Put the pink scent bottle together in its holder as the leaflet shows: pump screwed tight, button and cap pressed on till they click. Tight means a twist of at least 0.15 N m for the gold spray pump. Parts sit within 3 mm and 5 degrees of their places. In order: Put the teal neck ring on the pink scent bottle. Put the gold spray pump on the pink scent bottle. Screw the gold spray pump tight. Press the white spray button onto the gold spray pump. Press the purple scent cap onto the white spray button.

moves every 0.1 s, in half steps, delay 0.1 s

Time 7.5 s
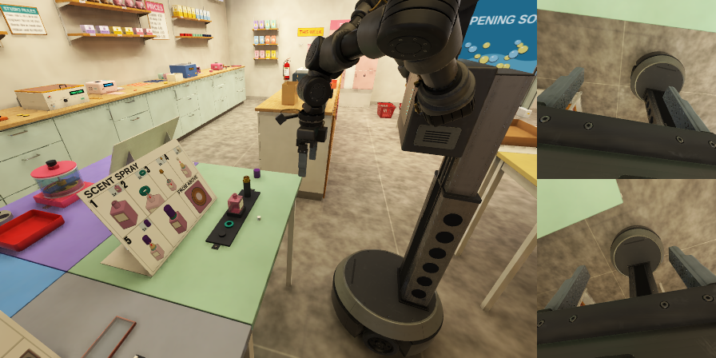C530 R556578515500600499539500592110e605474546 L529586414500600500539500592110e559496364

hold
B501500503
B504500511
R500500500 L500500500 B507500522
B511500534
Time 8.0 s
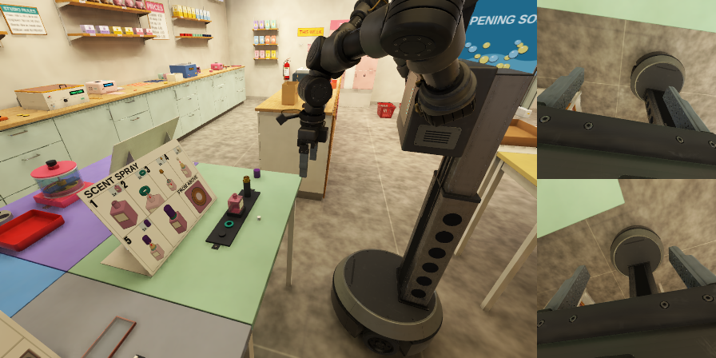C530 R555578514500600499537501593110e604474546 L530586412500600500537500593110e559496363

R497500497 L499502496 B515501543
B518501553
R498500498 B521501560
R500500498 B523501567
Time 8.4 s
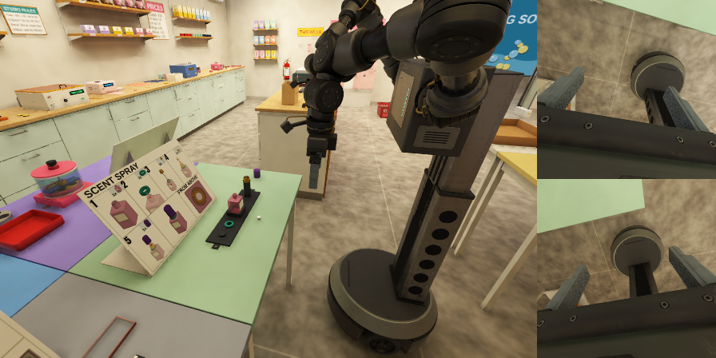C530 R543578501500600499524500597110e589474540 L533586396500600500524500597110e568496353

R500500498 B525502573
L500500498 B526502578
B528502580
B528502580
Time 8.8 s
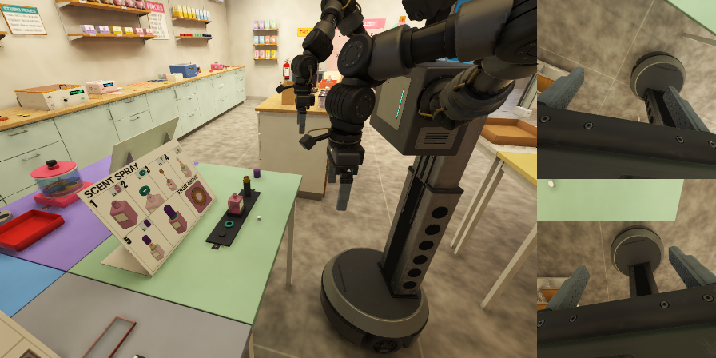C530 R528578474501600500500500600110e561474521 L544586370500600500499500600110e591496335

B528502582
B527502579
B525502574
B524502569
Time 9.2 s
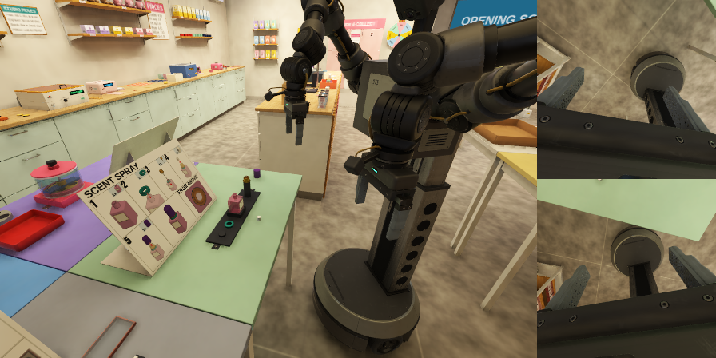C530 R521578449501600500479500598110e545474505 L558586351500600500479500598110e608496327

B522502564
B519501555
B516501546
L499498504 B513501537
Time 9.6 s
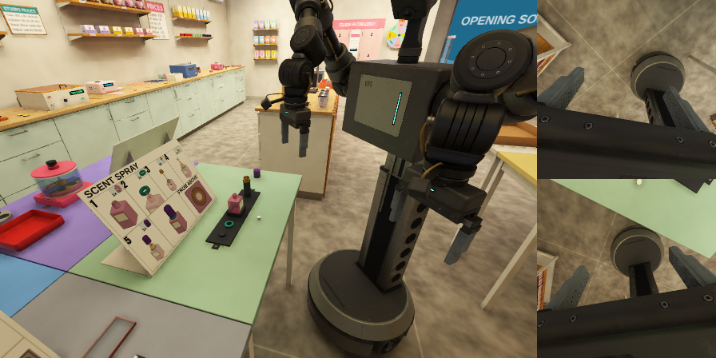C530 R519578425501600500460500592110e531474482 L574586335500600500460500592110e631496322

B509501527
R499500504 B505501515
L499498504
hold
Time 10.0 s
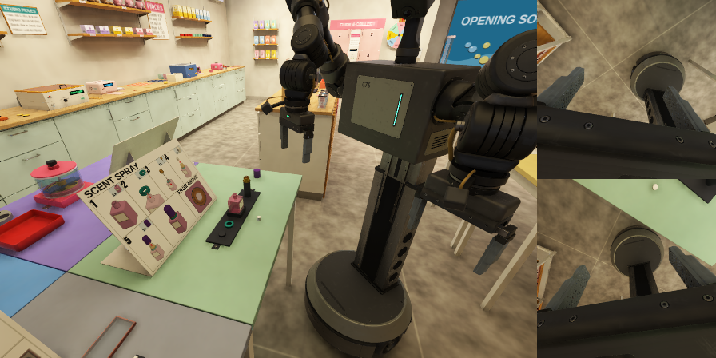C530 R519578418501600500456500590110e528474476 L579586332500600500455500590110e636496322

R501498504
hold
hold
hold
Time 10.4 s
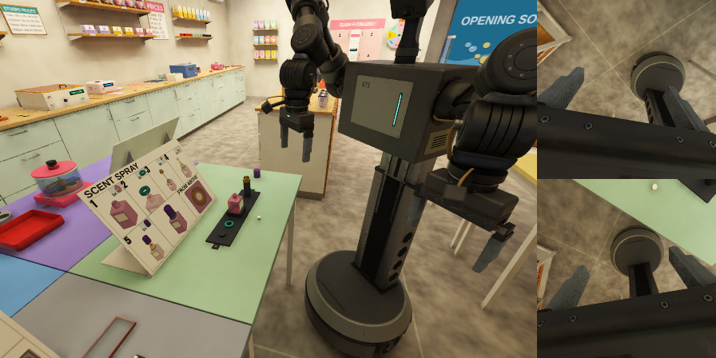C530 R519578419501600500456500590110e528474476 L579586333500600500455500590110e636496322

R481520502500512500460
R460540505500526500460
R441560509500540500460
R428572509500552500460e431566499
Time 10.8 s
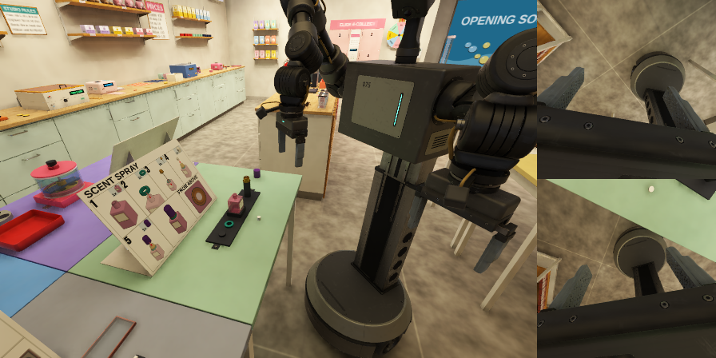C530 R514583419501600500467500594096e525477475 L579586333500600500455500590110e636496322

R426578508500562500465e417584504
R424578510500568502500e418592508
R426576510500572502500e426596512
R426576510500576502500e434600512
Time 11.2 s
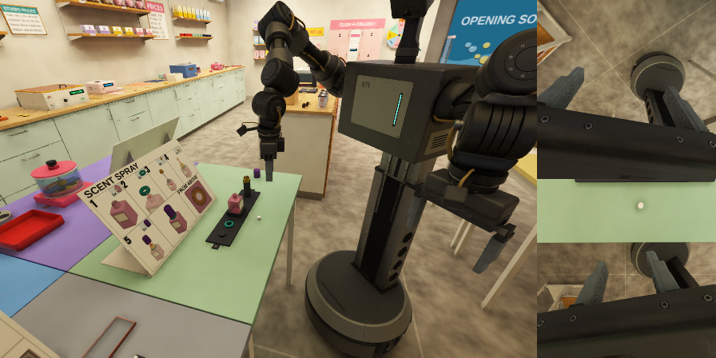C530 R499599421501600500513500599054e509493475 L579586332500600500455500590110e636496322

R426576508500578502500e446598511
R426576508500578502500
R424578510500578502500
R424576510500578502500
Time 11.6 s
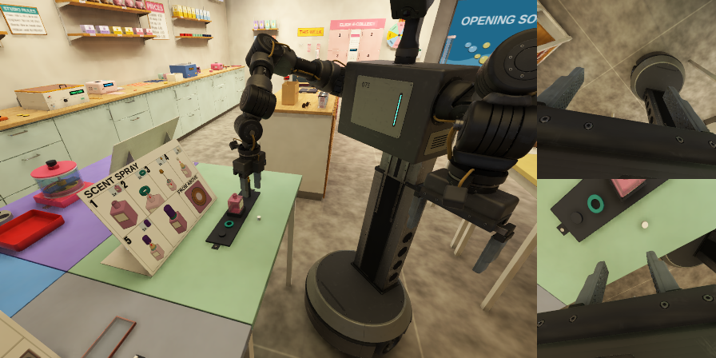C530 R483616423501600500564499577054e497514477 L579586333500600500455500590110e636496322

R426576508498572502500
R427576506498568502500e490596492
R427578506500562502500e502600480
R435578506500554500500
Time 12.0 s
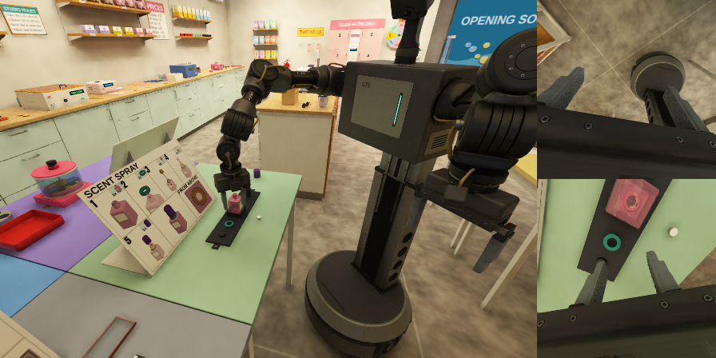C530 R466634426501600500595499530054e494538474 L579586333500600500455500590110e636496322

R458568503500538502500
R482556500500522502500
R497530497500508502500
hold
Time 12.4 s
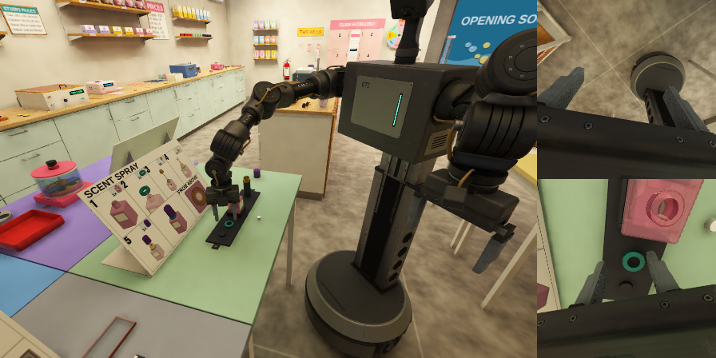C530 R460646426501600501599499511054e497549470 L579586332500600500455500590110e636496322

hold
hold
R508498492
R516500485
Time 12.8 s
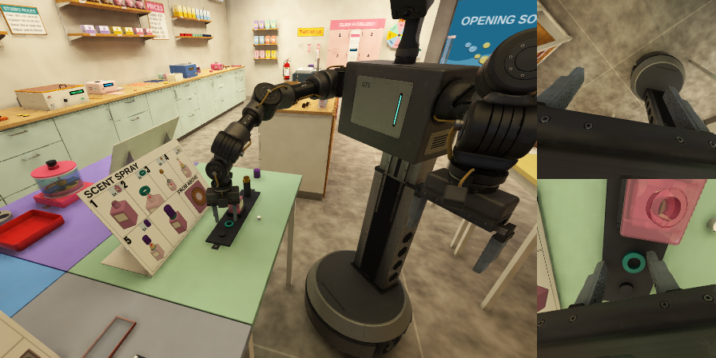C530 R460646426500600500599500511054e497550470 L579586333500600500455500590110e636496322

R515512487
R507524495
R502520500
hold
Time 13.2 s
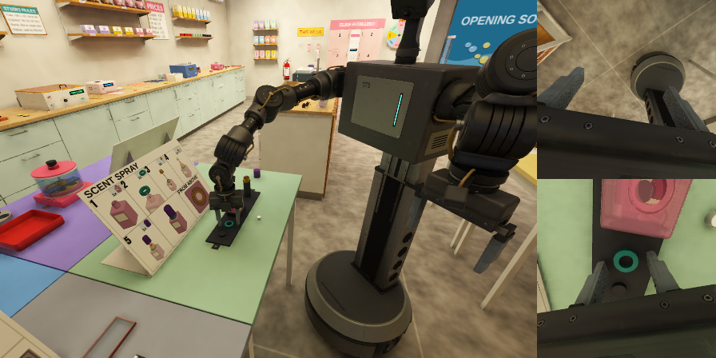C530 R463649424500600500599500511054e499552468 L579586332500600500455500590110e636496322

hold
hold
hold
hold
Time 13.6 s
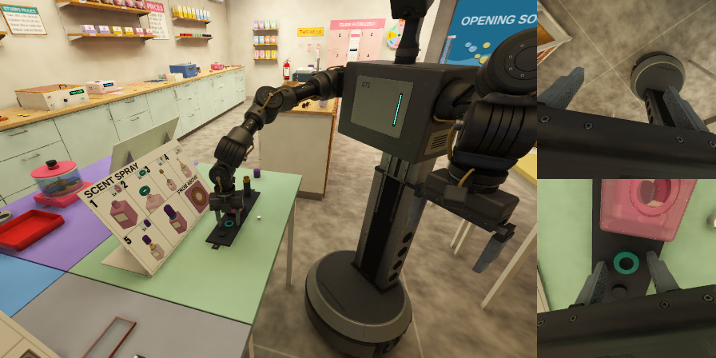C530 R463649424500600500599500511054e499552468 L579586333500600500455500590110e636496322

R498500500500500500472
hold
hold
hold
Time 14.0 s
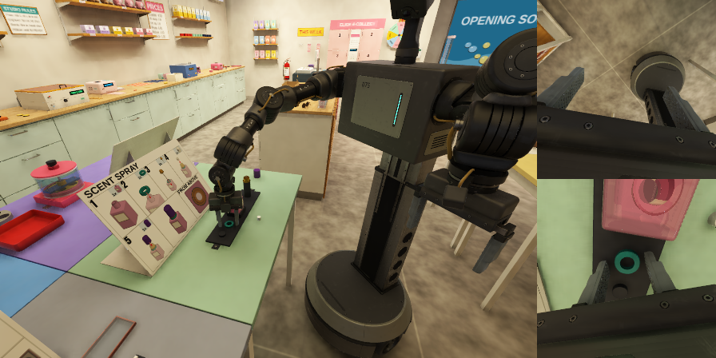C530 R463649424500600500599500511041e499553468 L579586332500600500455500590110e636496322

hold
hold
R502488502500498500500
R502466502500494500500
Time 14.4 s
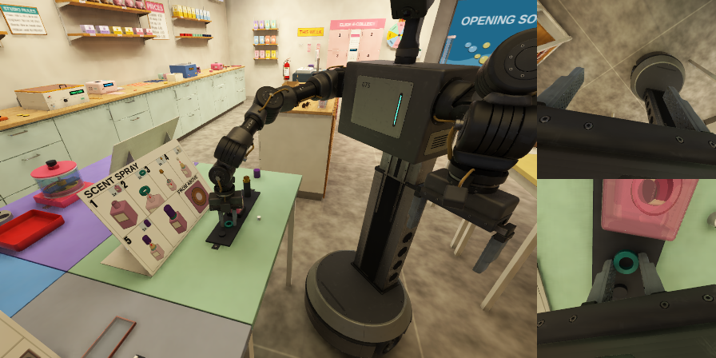C530 R463649424500600500599500511033e499553468 L579586333500600500455500590110e636496322

R500438508500484500490
R502416519500472500500
R505404534500464500500
R509406551500458500500
